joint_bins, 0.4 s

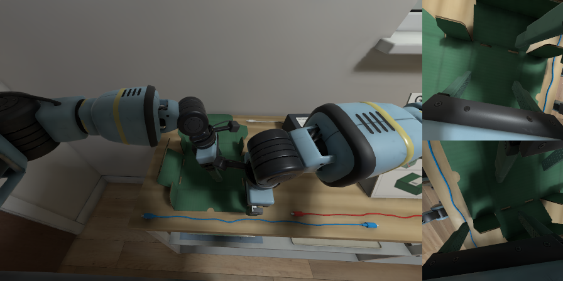R joints 129 30 -102 129 78 -82 10, 407 -93 53, 19 -1 -98, 98 -1 19, 108. L joints 122 22 -98 99 92 -63 -14, 495 -10 39, 0 -33 -94, -100 0 0, 90. Torso joints 315. Base. Camera 221 3 455, 67 3 -74, 4 -100 0

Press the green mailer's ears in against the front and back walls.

124 127 126 124 123 130 124 250 118 129 123 127 118 135 129 210 128 128 128 128
